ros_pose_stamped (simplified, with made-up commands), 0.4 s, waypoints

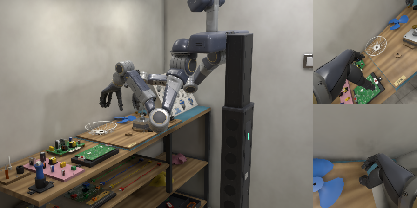R 634 -169 895, 0 0 -100, 78 -63 -1, 29, tips 15 25 124, 24 69 125, 6 69 125, -10 40 66, -21 39 59. L 410 334 1041, 0 0 -100, -98 21 0, 96, tips 15 9 124, 21 -102 125, 4 -102 125, -12 -103 122, -27 -100 105. Base. Camera -680 1646 1476, 52 -82 -24, -84 -53 -2
right_pose: {position: {x: 0.6341, y: -0.1693, z: 0.8946}, orientation: {x: -0.901, y: -0.433, z: 0.001, w: 0.003}}
right_gripper: {position: 0.0289}
right_thumb: {thumb_x: 0.0152, thumb_y: 0.0249, thumb_z: 0.1242}
right_index: {index_x: 0.0235, index_y: 0.0686, index_z: 0.1253}
right_middle: {middle_x: 0.0065, middle_y: 0.0691, middle_z: 0.1254}
right_ring: {ring_x: -0.0095, ring_y: 0.0401, ring_z: 0.0657}
right_little: {little_x: -0.0209, little_y: 0.0387, little_z: 0.0592}
left_pose: {position: {x: 0.4101, y: 0.3345, z: 1.0410}, orientation: {x: -0.627, y: 0.779, z: 0.001, w: 0.001}}
left_gripper: {position: 0.0956}
left_thumb: {thumb_x: 0.0152, thumb_y: 0.0087, thumb_z: 0.1240}
left_index: {index_x: 0.0206, index_y: -0.1019, index_z: 0.1255}
left_middle: {middle_x: 0.0040, middle_y: -0.1019, middle_z: 0.1254}
left_ring: {ring_x: -0.0125, ring_y: -0.1029, ring_z: 0.1217}
left_little: {little_x: -0.0275, little_y: -0.0999, little_z: 0.1047}
base: {forward: 0.0000, left: 0.0000, turn_left: 0.000}

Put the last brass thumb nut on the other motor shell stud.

right_pose: {position: {x: 0.6516, y: -0.1924, z: 0.8857}, orientation: {x: -0.907, y: -0.421, z: 0.001, w: 0.001}}
right_thumb: {thumb_x: 0.0149, thumb_y: 0.0253, thumb_z: 0.1241}
right_middle: {middle_x: 0.0064, middle_y: 0.0692, middle_z: 0.1254}
right_ring: {ring_x: -0.0096, ring_y: 0.0401, ring_z: 0.0658}
right_little: {little_x: -0.0206, little_y: 0.0390, little_z: 0.0584}
left_pose: {position: {x: 0.4101, y: 0.3347, z: 1.0409}, orientation: {x: -0.628, y: 0.778, z: 0.001, w: 0.001}}
left_gripper: {position: 0.0952}
left_thumb: {thumb_x: 0.0150, thumb_y: 0.0083, thumb_z: 0.1237}
left_index: {index_x: 0.0205, index_y: -0.1027, index_z: 0.1253}
left_middle: {middle_x: 0.0041, middle_y: -0.1021, middle_z: 0.1254}
left_ring: {ring_x: -0.0124, ring_y: -0.1031, ring_z: 0.1217}
left_little: {little_x: -0.0277, little_y: -0.1017, little_z: 0.1043}
base: {forward: -0.0001, left: 0.0000, turn_left: 0.000}
